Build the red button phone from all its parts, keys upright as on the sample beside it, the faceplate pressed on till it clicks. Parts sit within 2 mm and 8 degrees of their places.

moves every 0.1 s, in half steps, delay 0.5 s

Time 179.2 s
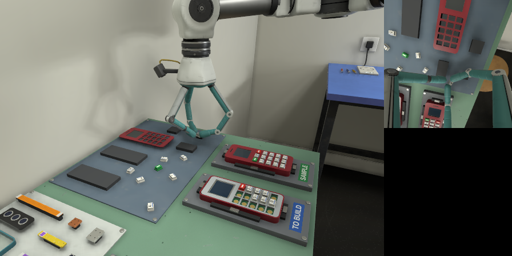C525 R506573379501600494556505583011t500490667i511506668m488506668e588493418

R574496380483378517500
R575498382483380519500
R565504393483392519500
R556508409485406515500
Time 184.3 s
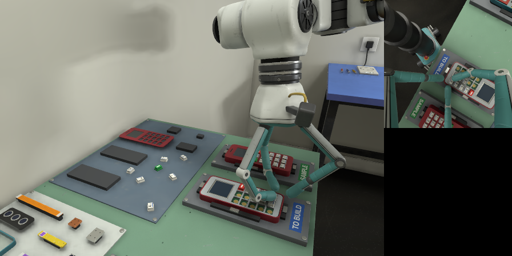C525 R536574332507598480411515544021t500483668i515508668m485508668e585501416

R348498537518544501500
R348502537518542503500
R348508537518544503500
R352512537516542505500
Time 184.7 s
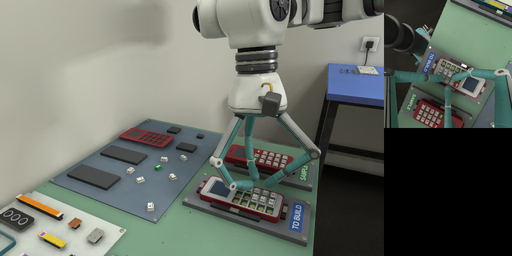C525 R523571336506599484418514555021t500483668i515508668m485508668e578497412

R369516532514540505500
R391520527512534505500
R423522518510524506500
R450520510
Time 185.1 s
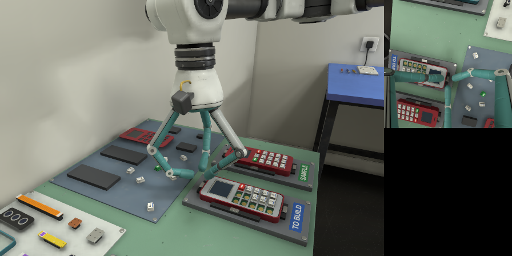C525 R499571342504600492432508573021t500483668i515508668m485508668e565495404

R474514505504508504500
hold
hold
hold
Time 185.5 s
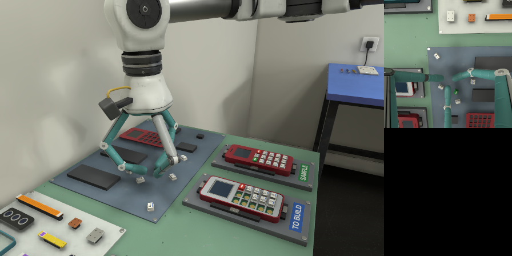C525 R480574348501600498448502585021t500483668i515508668m485508668e556494394

hold
hold
hold
hold
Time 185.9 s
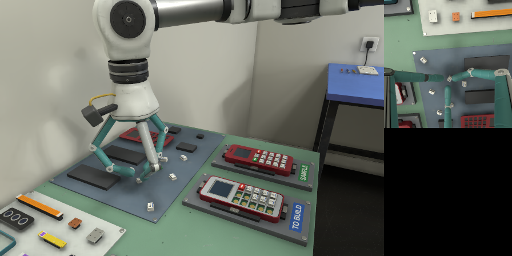C525 R477576349500600500451500587021t500483668i515508668m485508668e555495392

hold
R502510496
R502518494
R502522494
R502516496t500503500i497498500m503499500
R500508498t500505500i495497500m505497500
Rt500505500
Rt500501499i498499499m501499499
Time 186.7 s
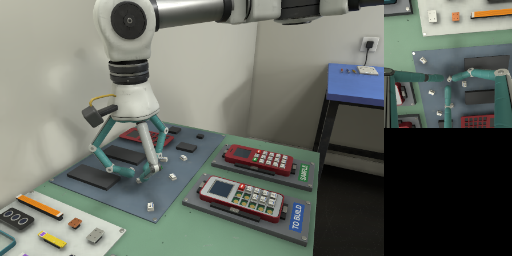C525 R477577349500600500451500587021t500483668i515508668m485508668e555495392

Rt500500499i498499498m502500498
hold
Ri498500499
hold
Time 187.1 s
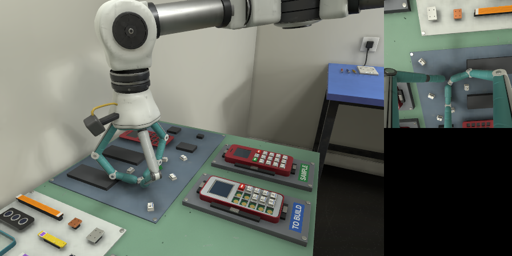C525 R477580349500600500451500587012t500488668i511506668m488506668e555497392

hold
R500492498
R502484498m502499499
R506478498502510500500
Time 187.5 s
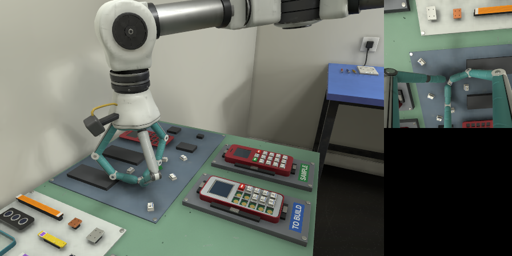C525 R477580349500600500451500587013t500488667i511505667m488506667e555497392

R516474493504524500500
R535472486506558502500
R555470479508590504500
R571472477510616508500
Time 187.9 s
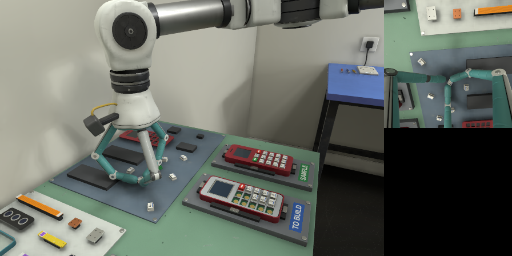C525 R477579349500600500451500587013t500488667i511505667m488506667e555496392

R581474474510630510500
R585478472511634512500
R585480472509636514500
R585484472509636516500
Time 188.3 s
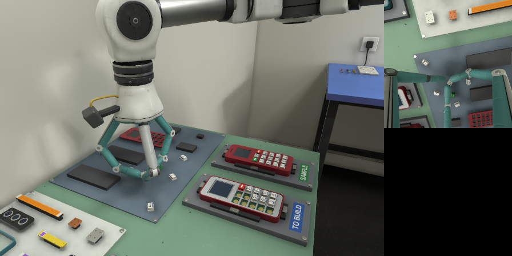C525 R481575347499600502472497596012t500488667i511506667m488506667e556493394

R585486472507636518500
R587490472507636520500
R587490472507636522500
R587494472507636524500
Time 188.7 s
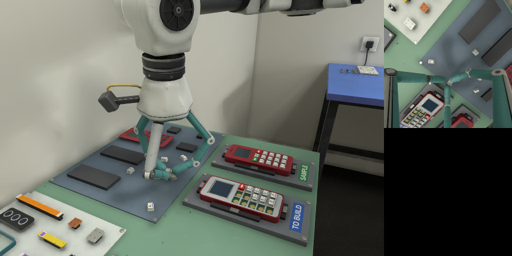C525 R493572344497600509540493591013t500488667i511506667m488506667e559490398

R583498472507632526500
R573504475505622526500
R561508477505604524500
R543512484503576518500
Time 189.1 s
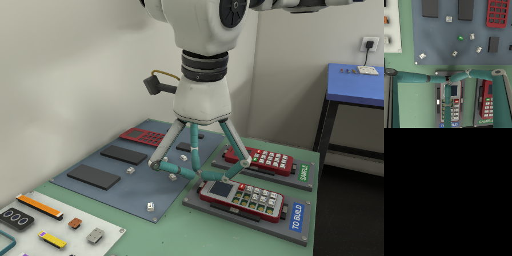C525 R506570340496599516591497542013t500488667i511506667m488506667e562490401

R527512489503548512500
R512510493
hold
R502502498500504500500
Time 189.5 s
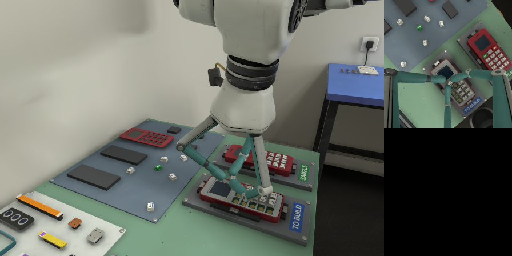C525 R518570337494597522597511478012t500488667i511506667m488506667e562492400

hold
hold
hold
hold
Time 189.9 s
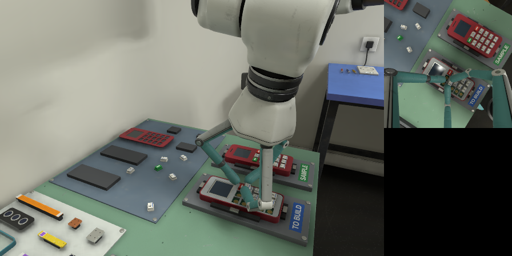C525 R522572336494597524590516459012t500488667i511506667m488506667e561495400

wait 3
R498506498502502500500
R498514500504504500500
R498516500
R500512500
R500506496
R502502494
